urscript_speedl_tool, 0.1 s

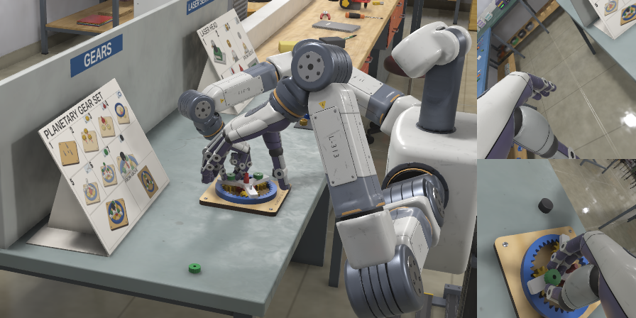R 18 776 1848, 0 100 1, 91 0 41, 17, tips 14 30 124, 24 62 125, 6 62 125, -10 43 56, -22 41 51. L 39 489 1157, 0 100 0, 96 0 -27, 96, tips 15 12 123, 21 -106 124, 4 -106 125, -13 -107 122, -28 -104 102. Camera 828, 2 37 93, 100 -5 0

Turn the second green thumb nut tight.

speedl(in_tool([0.004, -0.001, -0.015, 0.00, -0.03, -1.05]), a=5) # right
rq_move(247) # right
set_thumb([-0.015, -0.076, 0.020]) # right
set_index([0.005, 0.035, 0.010]) # right
set_middle([0.000, 0.035, 0.010]) # right
set_ring([0.000, 0.000, 0.000]) # right
set_little([0.000, 0.000, 0.000]) # right
speedl(in_tool([0.000, 0.000, 0.000, 0.00, 0.00, 0.00]), a=5) # left
rq_move(0) # left
set_thumb([0.000, 0.000, 0.000]) # left
set_index([0.000, 0.000, 0.000]) # left
set_middle([0.000, 0.000, 0.000]) # left
set_ring([0.000, 0.000, 0.000]) # left
set_little([0.000, 0.000, 0.000]) # left
